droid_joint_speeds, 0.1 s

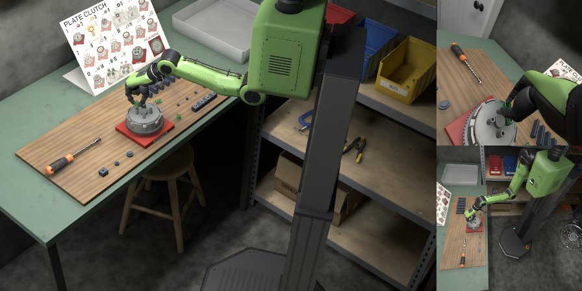R joints 7 3 97 -63 4, 540 -182 991, 7 -1 -100, 100 -6 7, 4, tips 15 32 124, 16 59 125, 6 44 67, -10 41 59. Torso joints 928. Base. Camera -66 1321 2317, 15 -71 -69, -97 -24 4

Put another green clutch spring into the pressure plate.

[-0.18, 0.01, 0.07, 0.38, -0.01, 1.00, 0.000, 0.000, 0.000, 0.000, 0.000, 0.000, 0.000, 0.000, 0.000, 0.000, 0.000, 0.000, 0.000, 0.000, 0.000, 0.00]
